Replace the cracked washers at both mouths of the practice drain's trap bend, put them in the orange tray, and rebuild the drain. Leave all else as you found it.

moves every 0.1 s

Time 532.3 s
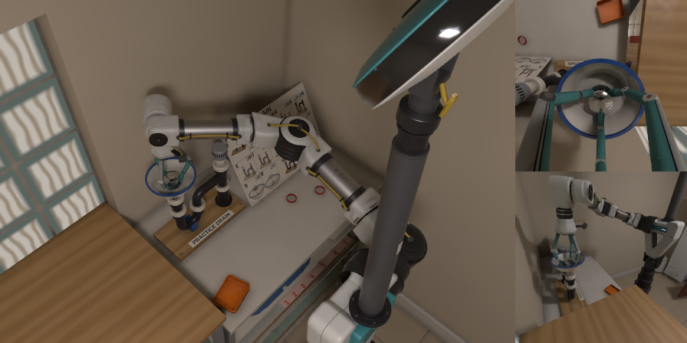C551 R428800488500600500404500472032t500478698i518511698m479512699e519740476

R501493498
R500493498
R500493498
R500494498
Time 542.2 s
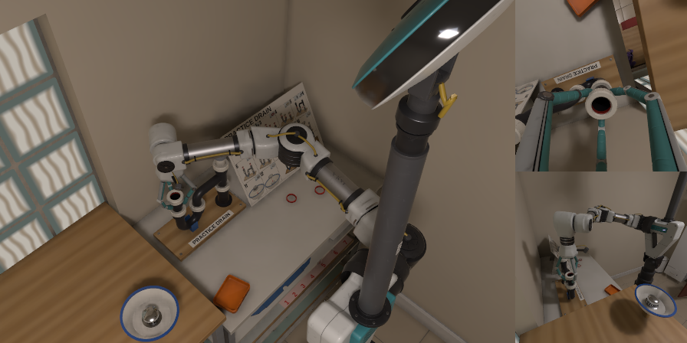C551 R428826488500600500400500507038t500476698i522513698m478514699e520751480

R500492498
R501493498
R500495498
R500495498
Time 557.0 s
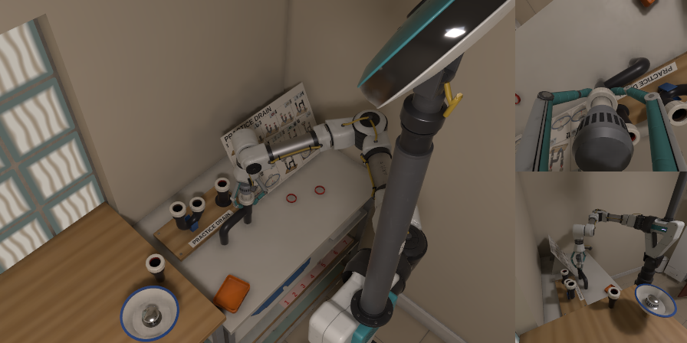C551 R485849505500600500403500524037t500475698i522513699m479513699e575759502

Rt500516495i478485492m521487492
Rt500501500i500500501m500500501
R500500498t500499500i501501500m499501500
Rt500499500i501501500m499501500
R500499498t500499500i501501500m499501500
Rt500498500i502501500m498501500
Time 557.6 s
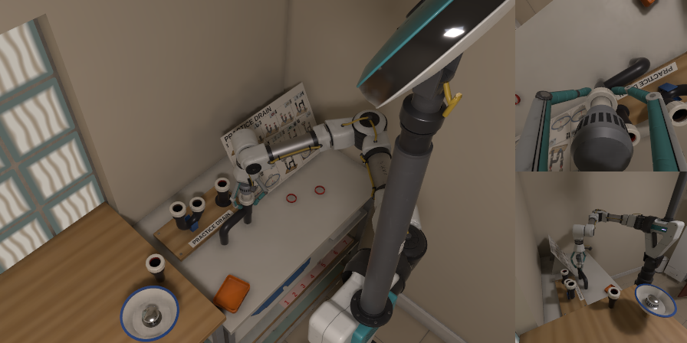C551 R485849505500600500403500524043t500472698i525515699m477515699e575760502

R500497498t500491500i508504500m492504500
R500495499t500489501i507504500m492504500
R501487499500501500500t500493501
R501477499500503500500t500499501
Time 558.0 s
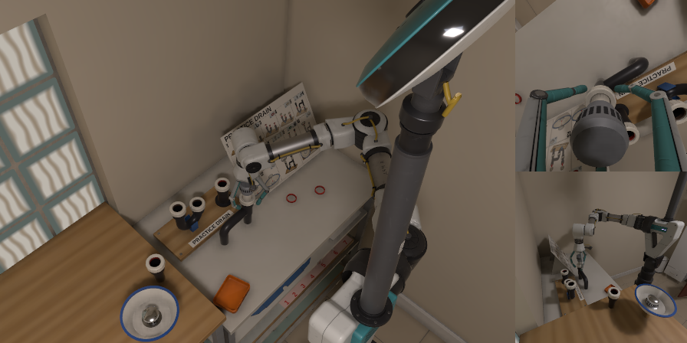C551 R485847505500600500403500525061t500462699i532518699m469519699e575759502

R500461498500505500500
R500448498501506500500
R499438498501508500500e501473497
R499436498500509500500e500471497
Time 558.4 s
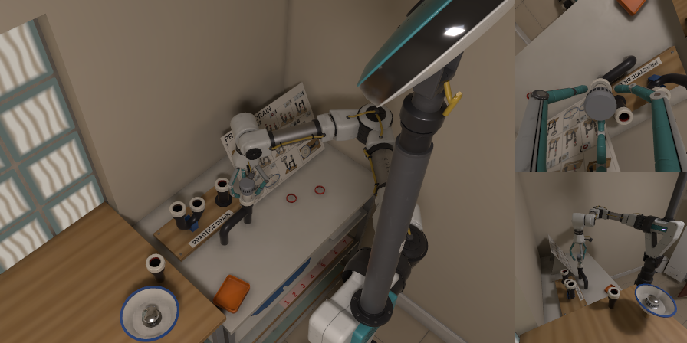C551 R485829505500600501405500532061t500463699i532519699m469519699e577753502

R493442496500513500500
R488455495500517499500
R481468493500521500500
R479480492500522500500
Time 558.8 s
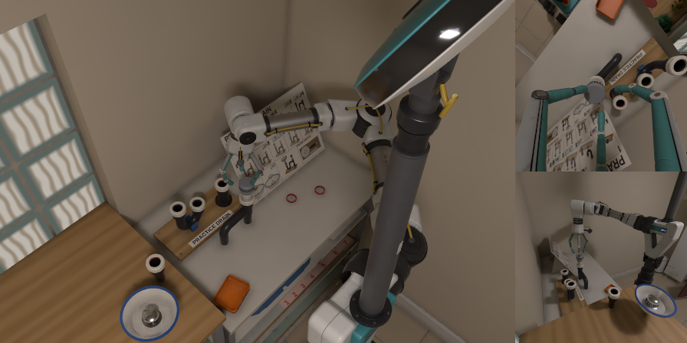C551 R480815503500600500414500551061t500463699i532519699m469519699e573745500

R478490492500523500500
R477497492500523500500
R476502491500523500500
R476505491500522500500e476499496
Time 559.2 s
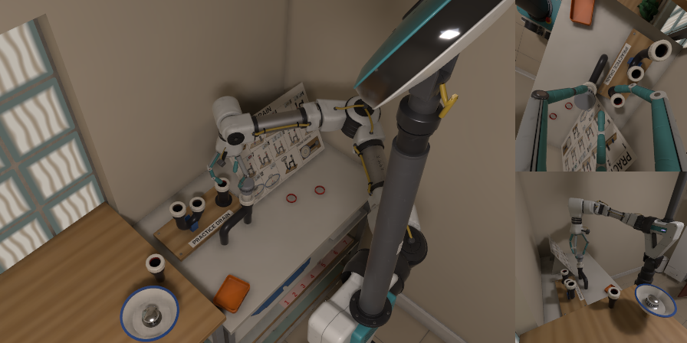C551 R472814501500600500432500573061t500463699i532519699m469519699e565743499

R476506492500522500500e476498495
R475506491500522501500
R475507491500523501500
R475507492501523500500
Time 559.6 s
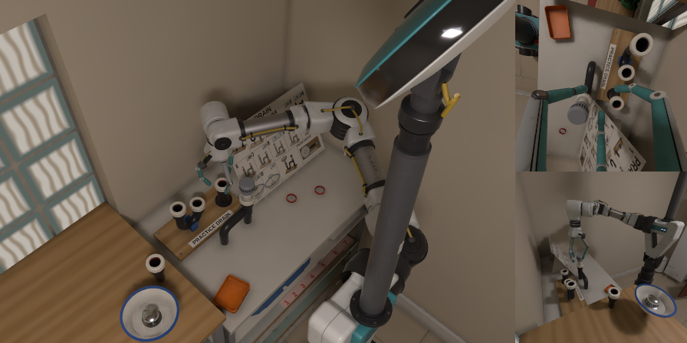C551 R463816498500600500454500589061t500463699i532519699m469519699e556742497

R476506492501523500500
R476506491501523500500
R476506491500523501500
R476507491500522501500
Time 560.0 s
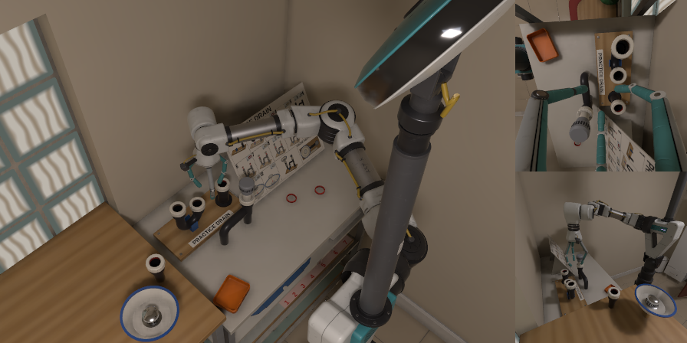C551 R455819496500600500481500598061t500463699i532519699m469519699e548743494

R475507491500522501500e476500491
R475506492500522500500e475500489
R475506492501523500500
R476506492501523500500
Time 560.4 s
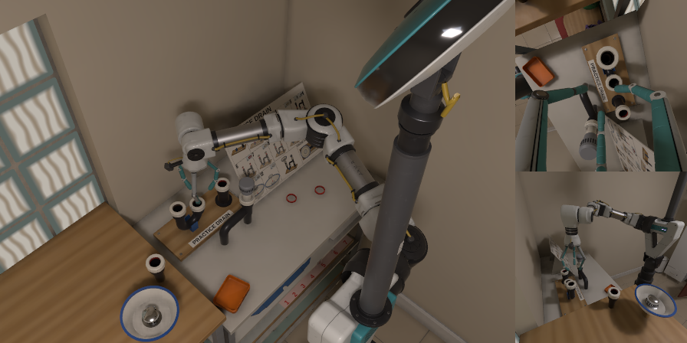C551 R446822493501600500508500600061t500463699i532519699m469519699e539743490

R476507491501523500500
R476506491500522501500
R475506491500522501500
R476506492500522501500
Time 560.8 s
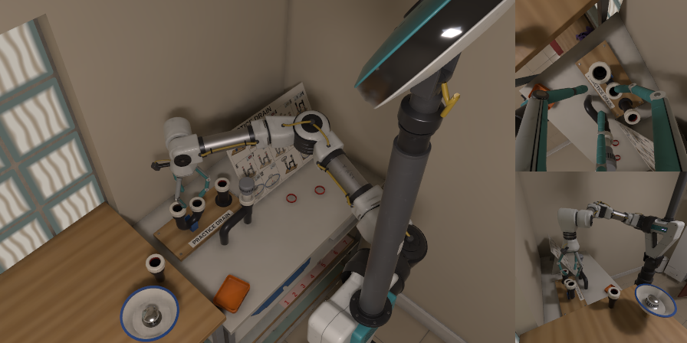C551 R437824491500600500535500594061t500463699i532519699m469519699e530745486

R476507492501523500500
R477506492501522500500
R480505492501518500500
R485503494500514501500
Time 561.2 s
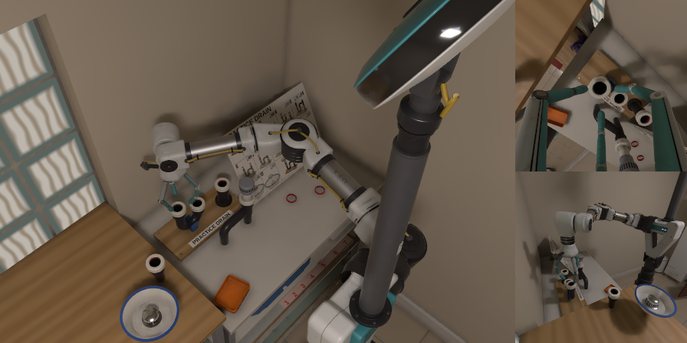C551 R430827488501600500557500582061t500463699i532519699m469519699e522747480

R492502496e491500493
Re495500497
R499499498501501500500
R500498498
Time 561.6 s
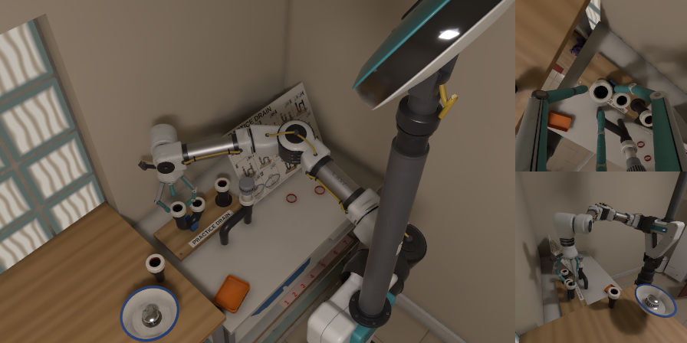C551 R428828488500600500561500579061t500463699i532519699m469519699e520747479

hold
hold
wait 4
R501500499
hold
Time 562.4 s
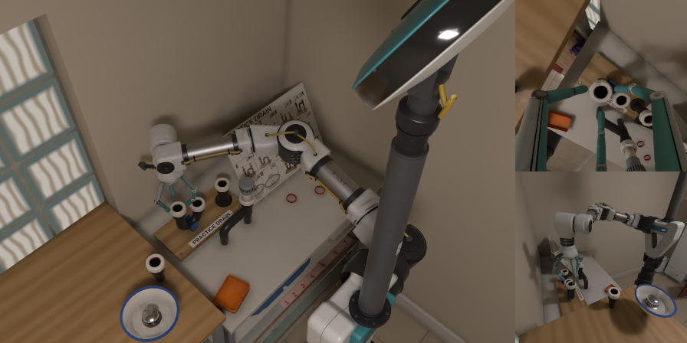C551 R428828488500600500561500579061t500463699i532519699m469519699e520747479

hold
hold
R500510498
R499520498
R499526498
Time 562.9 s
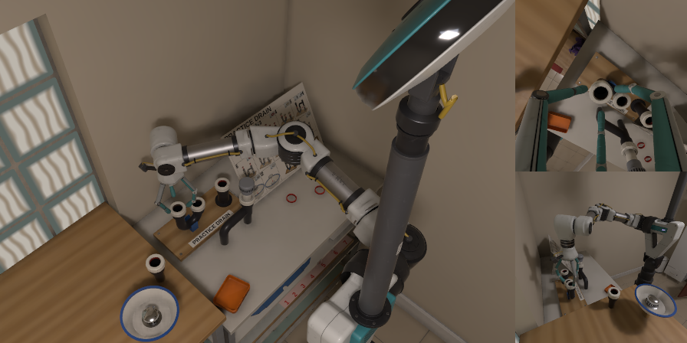C551 R428831488500600500561500579061t500463699i532519699m469519699e520749479

R499522499
R500514499
hold
R501501498
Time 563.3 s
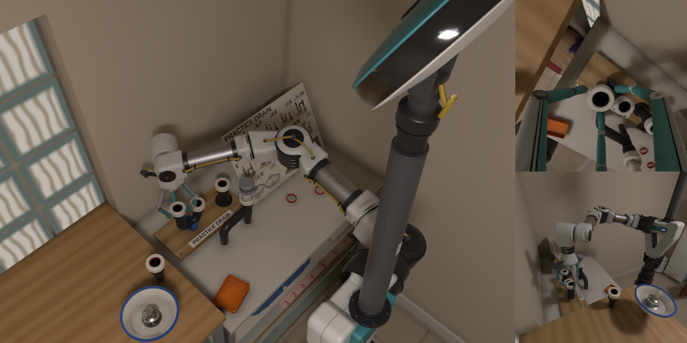C551 R428837488500600500561500579061t500463699i532519699m469519699e519752479

hold
hold
Rt500503500i498499500m501499500
Rt500505500i496497500m503498500
Rt500505500
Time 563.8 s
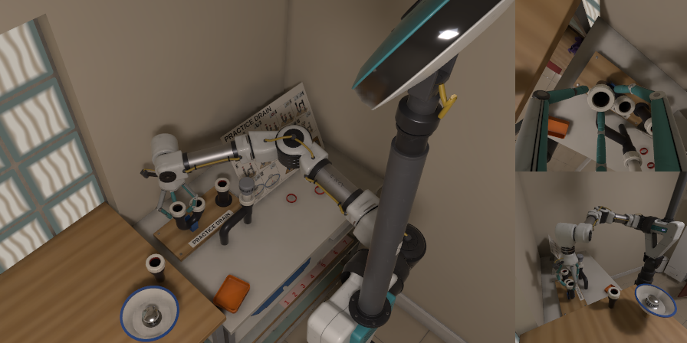C551 R428837488500600500561500579057t500466699i530518699m469518699e519752479

Rt500505500i496498500m503498500
Rt500504500i496498500m503498500
Rt500499500i499500500m503498500
Rt500502499i498499499m501499500
Rt500515496i482490495m517490496
Rt500529491i466480487m533481488
Rt500537487i455474480m544475480
R500499499500496500500t500535488i457474481m543475481
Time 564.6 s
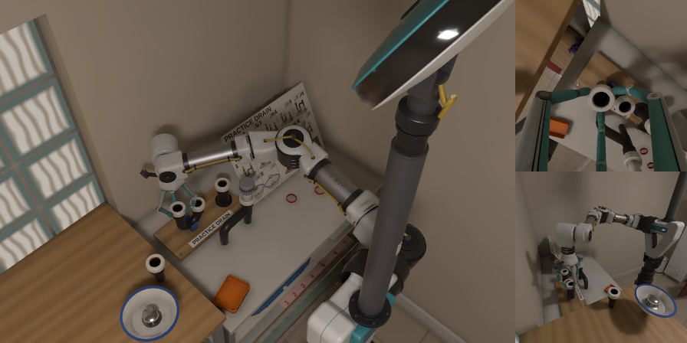C551 R428837488500600500561500579047t500471698i526516699m474516699e519752479

R500498499500477500500t500533489i458475481m541476482e500503499
R500498499500455500500t500532489i460474482m540477483
R501498499500439500500t500531490i462474483m542480483e501506501
R502498498500432500500i467472484m544485483
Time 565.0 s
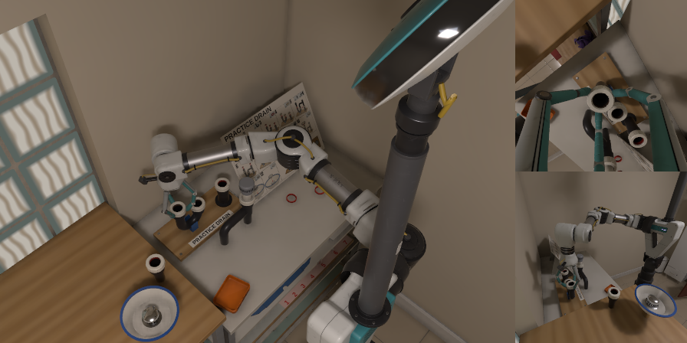C551 R427837488500600500524500597046t500471698i522518699m470511699e519753479

R502498498500430500500i468472485m545486484e500506501
R501498499500430500500m543484484
R500498499500430500500i462476483m541480483
R499498499500430500500e497506499
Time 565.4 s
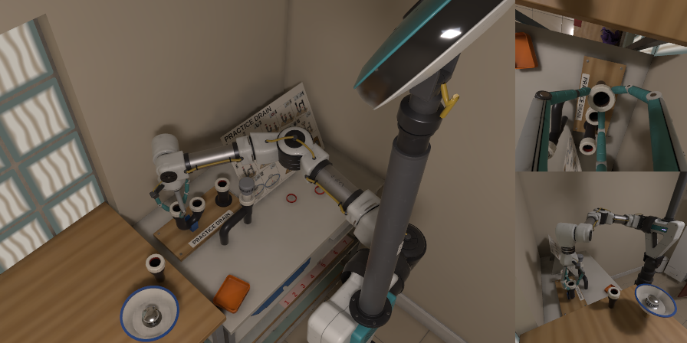C551 R428837488500600500443500582046t500471698i527514699m474516699e520755480

R499498499500430499500t500530491i461478484m539479484
R499498499500431499500
R499498499500431500500e497505499
R499498499500431500500
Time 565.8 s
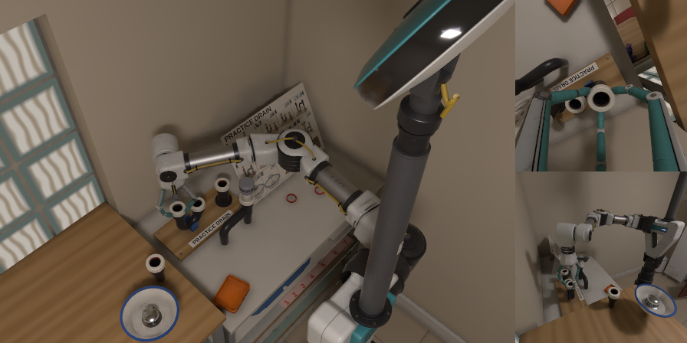C551 R428837488500600500401500513046t500471698i526515699m474515699e520757480

R499498499500430500500t500531490m540481484
R499498499500430500500e499504499
R499498498500431500500
R499498498501431500500
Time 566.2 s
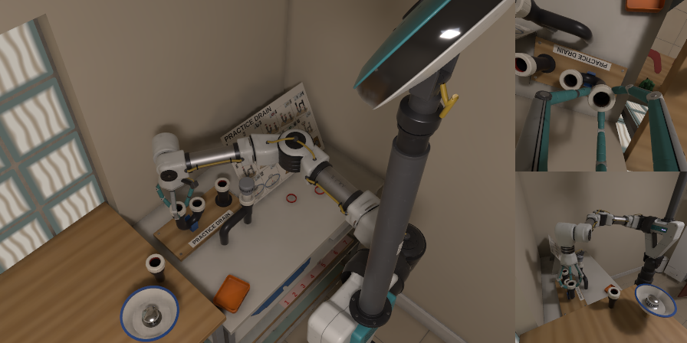C551 R428837488500600499424500435046t500471698i526515699m474515699e520758481

R499498498501431500500e496503498
R499498498501430500500
R499499497500430500500
R499499497500431500500e496503498
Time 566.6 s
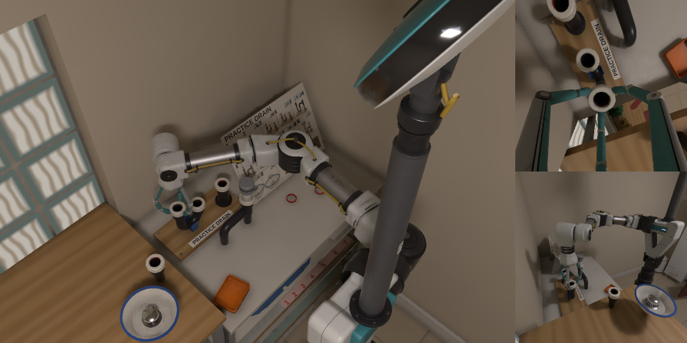C551 R428837488500600500497500400046t500471698i526515699m474515699e520759481

R499499497500431500500t500530491i461479484
R499498497501431500500
R500499497501430500500e500504500
R500499497500434500500
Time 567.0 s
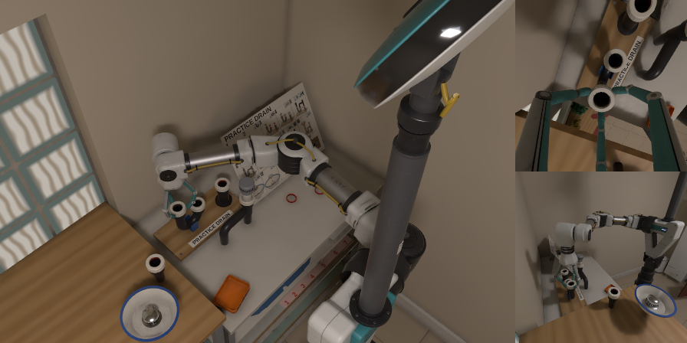C551 R428837488500600500572500431046t500471698i526515699m474516699e520760481

R500499497500454500500
R500499497500476500500
hold
Rt500529491i462479484m539481484
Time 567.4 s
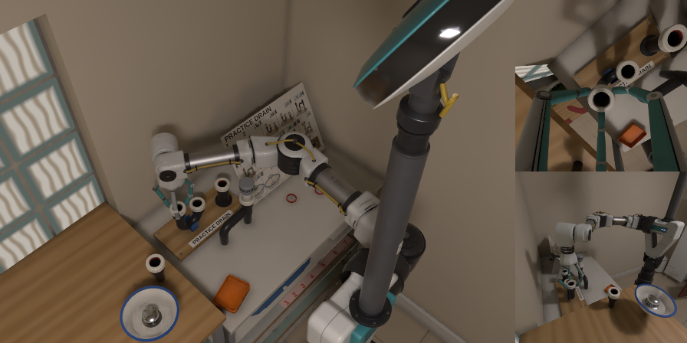C551 R428837488500600500594500465046t500472698i526515699m474516699e520760481

hold
Rt500522494i470484490m530485490
R501499498500503500500t500507499i489495498m510495498
R501499498500505500500t500499500i500501500m499500500
